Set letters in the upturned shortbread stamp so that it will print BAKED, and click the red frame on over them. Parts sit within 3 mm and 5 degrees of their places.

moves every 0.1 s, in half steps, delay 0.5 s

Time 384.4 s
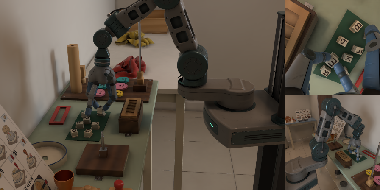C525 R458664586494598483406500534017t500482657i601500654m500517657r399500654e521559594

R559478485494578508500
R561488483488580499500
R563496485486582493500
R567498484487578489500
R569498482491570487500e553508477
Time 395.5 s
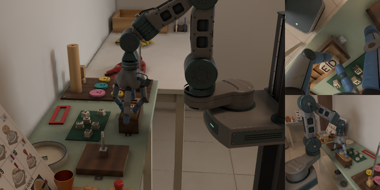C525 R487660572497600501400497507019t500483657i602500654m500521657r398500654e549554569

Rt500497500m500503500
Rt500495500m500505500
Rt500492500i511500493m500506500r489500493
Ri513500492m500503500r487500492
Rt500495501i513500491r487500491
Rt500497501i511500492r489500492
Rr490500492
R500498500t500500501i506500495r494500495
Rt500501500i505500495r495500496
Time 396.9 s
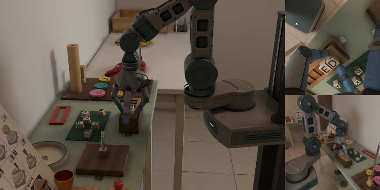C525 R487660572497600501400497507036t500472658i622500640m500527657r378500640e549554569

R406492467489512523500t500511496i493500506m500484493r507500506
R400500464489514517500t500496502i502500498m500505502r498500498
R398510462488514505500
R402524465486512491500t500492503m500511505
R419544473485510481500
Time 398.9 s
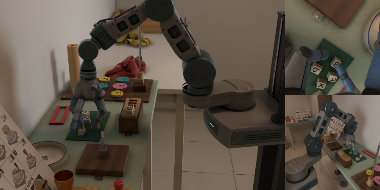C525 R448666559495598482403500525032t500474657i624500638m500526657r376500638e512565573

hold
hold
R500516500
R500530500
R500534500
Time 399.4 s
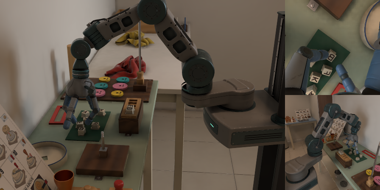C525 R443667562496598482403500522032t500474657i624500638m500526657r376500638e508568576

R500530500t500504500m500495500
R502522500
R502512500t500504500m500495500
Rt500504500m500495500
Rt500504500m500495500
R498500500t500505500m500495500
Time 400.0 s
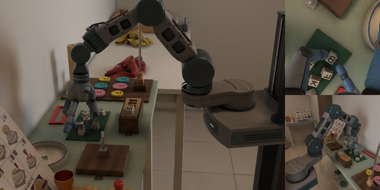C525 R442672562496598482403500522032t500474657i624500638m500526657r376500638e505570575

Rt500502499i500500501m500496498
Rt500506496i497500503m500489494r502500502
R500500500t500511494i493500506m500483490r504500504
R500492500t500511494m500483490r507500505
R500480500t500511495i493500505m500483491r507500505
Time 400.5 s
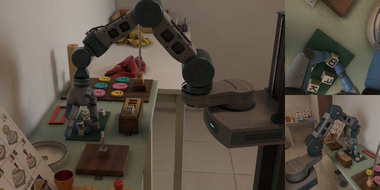C525 R443675562496598482403500522020t500480658i624500638m500519658r376500638e505571575

R500468500i493500505r507500505
R500460500i493500505r506500505
R500460500i493500505r506500504
R500468500i493500505r507500504
R500482500i493500504r507500504
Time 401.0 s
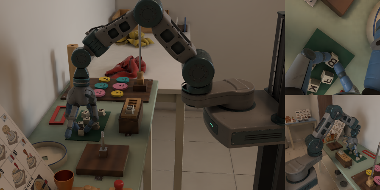C525 R443674562496598482403500522017t500481657i618500643m500517657r382500642e506570575

R500492500i493500504r505500503
Ri493500504
Ri493500504r504500502
hold
R504486504502508500500r503500502
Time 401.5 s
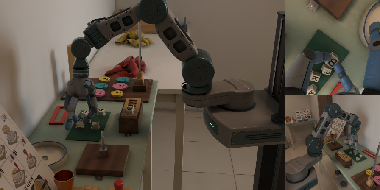C525 R443665562495598482403500522017t500481657i608500651m500517657r391500649e509567576

R512460509504520504500
R533446522505540510500r502500502
R562450541507560516500r503500502
R579466556503572514500r504500503
R583484563497578510500
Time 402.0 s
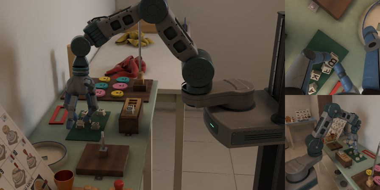C525 R443664562496598482403500523017t500481657i598500656m500517657r397500652e510567575

R581496565492582506500
R581500563488584499500
R583500563486582493500r499500499
R586500567487582487500
R586500567489576485500
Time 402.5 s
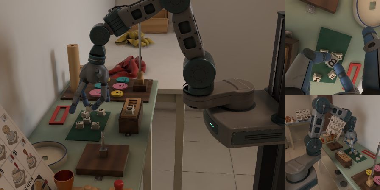C525 R456653572479597492425489565017t500481657i598500656m500517657r401500655e536556572

R583500565493564488500r501500500e533502480
R563508550496544492500e515502481
R535524528500522494500e494500492
R513528511e484498501
R502516504
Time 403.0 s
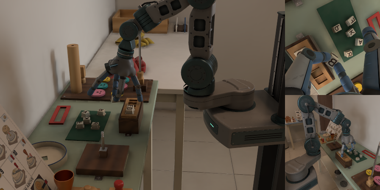C525 R478653589478598498492500600017t500481657i598500656m500517657r401500655e553555569

hold
hold
hold
hold
R498504500498500500500
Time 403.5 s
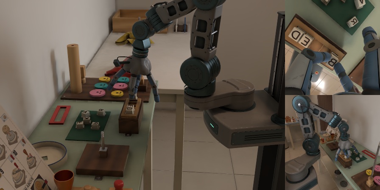C525 R489657598483599501519502598017t500481657i598500656m500517657r403500656e553555567

R498508500
R500510500e488500495
R502510500
R500508498
R500506500
hold
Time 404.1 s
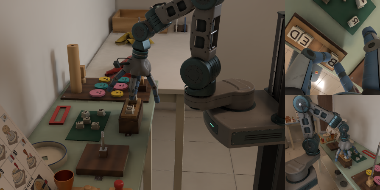C525 R489658598483599501519502598017t500481657i598500656m500517657r403500656e552554567

R500500500
hold
hold
Rt500506497m500492496
Rt500500499m500499500
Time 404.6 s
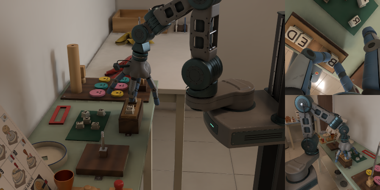C525 R489660598483599501519502598017t500481657i598500656m500517657r403500656e551554567

Rt500498500m500502500
Rt500496500m500504500
Rt500495501i508500496m500507500r492500496
Rt500495500i515500491r483500490
Rt500498500i518500488r482500489
Ri517500488r483500488
Ri512500491
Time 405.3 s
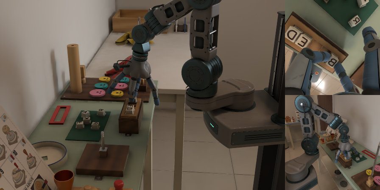C525 R489660598483599501519502598021t500479657i598500656m500519657r403500656e551554567

Ri508500494r493500494e496500492
R500498500r496500496
Ri502500498
R500484502t500498500m500502500r498500499
R498462502500502502500r499500500
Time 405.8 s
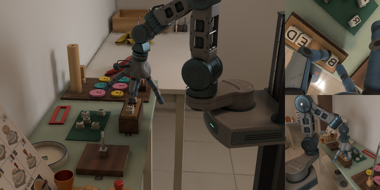C525 R489660598483599501519502598032t500475657i618500643m500525657r382500643e551554567

R476450499500506506500
R442456497501510514500
R410472495499516520500
R398486494495520524500
R392496496493522520500
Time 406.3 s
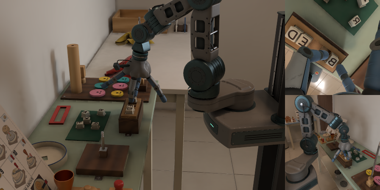C525 R489657598483599501519503598033t500474657i623500639m500526657r376500638e552554564

R390500496493524512500
R390512496494524500500
R394528496499524488500
R412548495501522480500
R440566495505520480500
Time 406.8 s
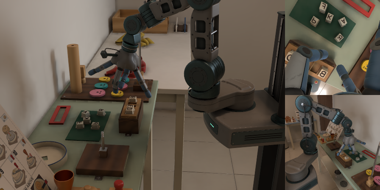C525 R470649597469595502531508595035t500473657i624500639m500527657r376500638e545555568

R468566496507514484500
R486556499505508490500
R496538502502504496500
R500518502
hold
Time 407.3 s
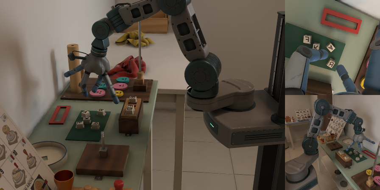C525 R444656596478597506551506586035t500473657i624500639m500527657r376500638e519564574

hold
hold
R500516500
R500532500502498500500
R500536500
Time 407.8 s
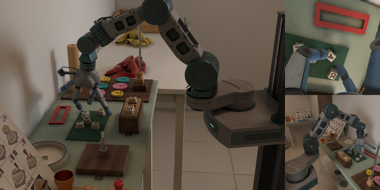C525 R441667596485598510556500583035t500473657i624500639m500527657r376500638e512568574

R500530500t500504500m500495500
R500520500
R500510500t500504500
R500504500t500504500m500495500
Rt500504500m500495500
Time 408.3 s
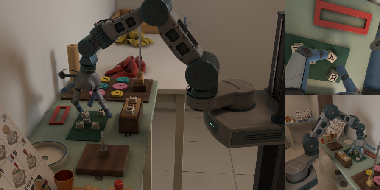C525 R441671596485598510556500583035t500473657i624500639m500527657r376500638e510570574

Rt500504500m500495500
Rt500501499m500497498
Rt500505497i498500502m500490495r502500502
R500500500t500510495i495500505m500484491r506500505
R500492500t500511495i493500506m500483491r507500506
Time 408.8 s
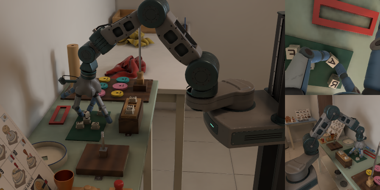C525 R441675596485598511556500583024t500478657i624500639m500521657r376500638e509571575

R500482500i492500506r507500506
R500468500i493500506r507500505
R500460500i493500505r507500505
R500460500i493500505r507500505
R500466500i494500504r507500505
R500480500i495500503r507500504
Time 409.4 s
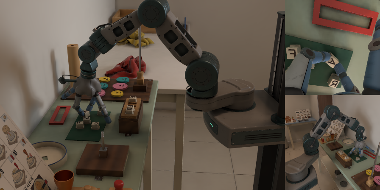C525 R441673596485598511556500583020t500480656i617500644m500519657r383500644e510570575

R500494500r503500502
Ri497500502r501500501
Ri496500502r502500501
Rr500500499
R504488500500492500500
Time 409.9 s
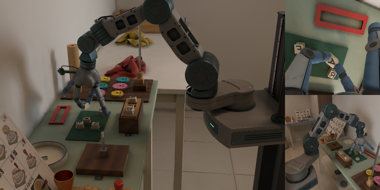C525 R441664596485598511556500583020t500480656i607500651m500519657r393500652e513567574

R510466501498474500500i497500501r502500501
R524452499500456502500i497500501r506500503
R540454498502440504500i496500502r507500503
R552464495504428506500
R558478497508424506500
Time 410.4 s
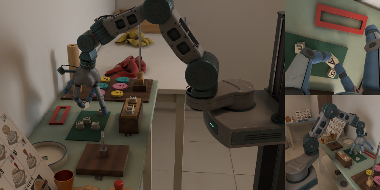C525 R441664596485598510554500584020t500480656i602500654m500519657r395500652e514567574

R560488497510424505500
R558494495512424501500e551486487
R556498495514424499500
R556500495514422497500
R556500497512422493500
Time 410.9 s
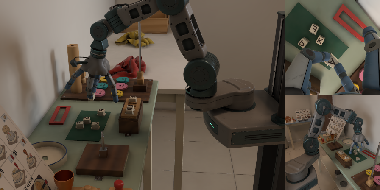C525 R452653595477597503501497600020t500480656i598500656m500519657r402500655e529559574

R556500497509424490500
R558500495503424486500
R560500495499424484500
R564502498493430484500
R566502498489438485500
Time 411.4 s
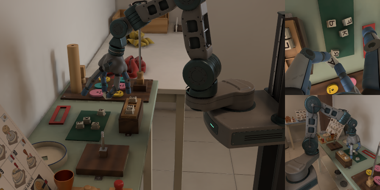C525 R467653593477597497435487575020t500480656i598500656m500519657r402500655e541555571

R554510497491454487500
R528524498494476492500
R510528499
hold
R500502500500500500500
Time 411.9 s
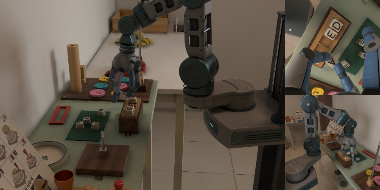C525 R484653592494599485402497519020t500480656i598500656m500519657r402500655e545555574

R500500500
R500500500
hold
R500502500
R500506500
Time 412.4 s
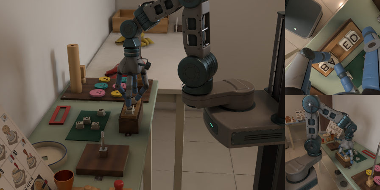C525 R488657592499598482400501508020t500480656i598500656m500519657r402500655e543555576

R500508500
R500508500
R500510500
R500510500
R500506500
hold
